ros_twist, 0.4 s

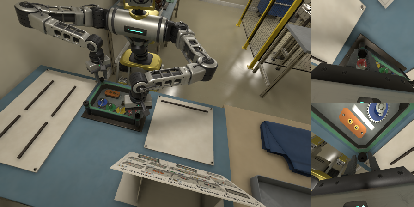R 284 -142 88, 0 0 -100, 80 -61 0, 33. L 472 106 89, 0 0 -100, 35 -94 0, 25. Base. Camera 873 196 692, -63 -3 -77, -17 98 11

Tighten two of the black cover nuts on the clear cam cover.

right_twist: {linear: {x: 0.001, y: -0.001, z: -0.001}, angular: {x: 0.00, y: 0.00, z: -0.23}}
right_gripper: {position: 0.019}
left_twist: {linear: {x: 0.000, y: 0.000, z: 0.002}, angular: {x: 0.00, y: 0.00, z: -2.05}}
left_gripper: {position: 0.017}
cmd_vel: {linear: {x: 0.000, y: 0.000}, angular: {z: 0.000}}
